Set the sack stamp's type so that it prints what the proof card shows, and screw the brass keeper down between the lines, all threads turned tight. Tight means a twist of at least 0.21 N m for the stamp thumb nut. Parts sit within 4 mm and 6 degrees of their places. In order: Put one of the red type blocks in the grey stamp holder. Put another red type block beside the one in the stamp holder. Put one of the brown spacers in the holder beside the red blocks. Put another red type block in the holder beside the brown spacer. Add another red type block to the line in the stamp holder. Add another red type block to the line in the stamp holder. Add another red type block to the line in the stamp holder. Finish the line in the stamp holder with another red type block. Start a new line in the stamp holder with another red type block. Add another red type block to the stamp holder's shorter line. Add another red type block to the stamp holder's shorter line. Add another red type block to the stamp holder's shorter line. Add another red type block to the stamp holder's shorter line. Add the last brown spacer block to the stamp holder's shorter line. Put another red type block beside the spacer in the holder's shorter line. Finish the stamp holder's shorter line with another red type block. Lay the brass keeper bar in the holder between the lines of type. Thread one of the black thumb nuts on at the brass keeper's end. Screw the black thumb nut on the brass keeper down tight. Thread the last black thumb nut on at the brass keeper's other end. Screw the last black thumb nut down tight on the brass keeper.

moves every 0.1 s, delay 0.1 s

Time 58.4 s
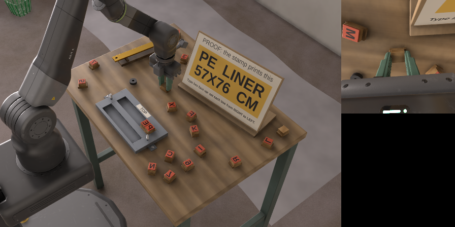C548 R497770526499600500575501433026e448637497

R497474495500496500500
R495473490499490500500
R490479480499481501500
R485488471499473502500
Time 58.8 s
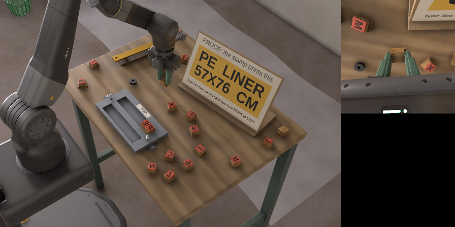C548 R496759523499600500582500442026e443631490

R481494462499465503500
R478498456499459504500
R477500455499458504500
R478500457499459504500
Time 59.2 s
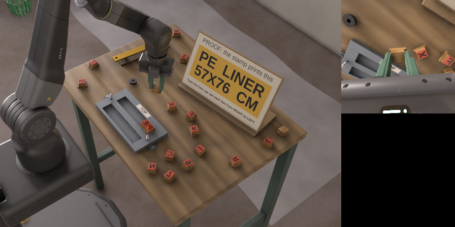C548 R488757506495600497600505494026e438625481

R481499461500463504500
R483500467500468504500
R486502474500474504500
R490504480500481503500
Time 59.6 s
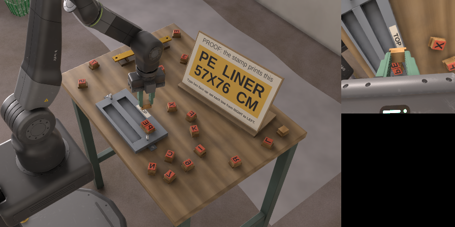C548 R480757490492599494588510546026e436622474

R494506488500488501500
R496507494500494500500
hold
R500501499
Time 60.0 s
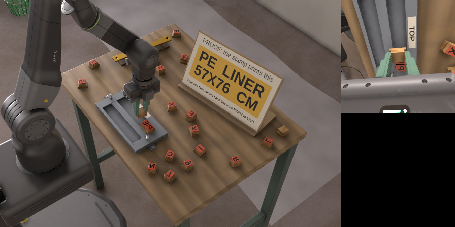C548 R478760485491599492579512560026e437623474

hold
hold
R499507500501500501500
R499513500
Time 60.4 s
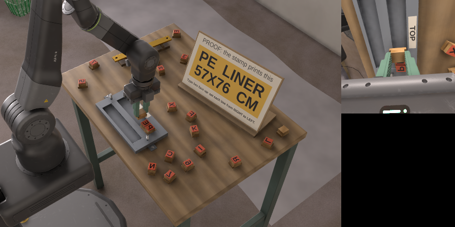C548 R478761485490599493579512560026e438623475

R501514499
R502511497501500500500
R502507497
R501503499501500499500
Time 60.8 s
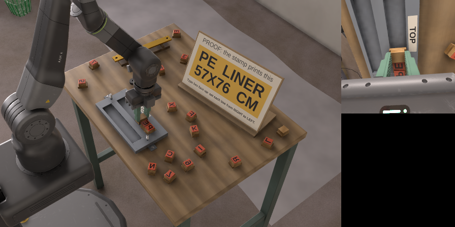C548 R478766484490599494579512560026e443626477

R500505500504500494500
R498507499506500491500
R498504499505500493500
hold
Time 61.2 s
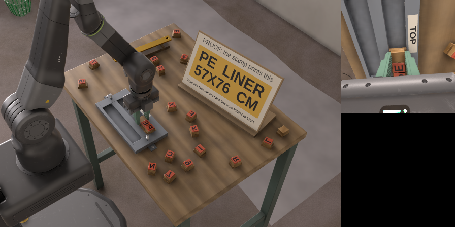C548 R478769484499600501580500560026e442625477

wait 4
R500500500
hold
hold
hold
R499500500500500500518
hold
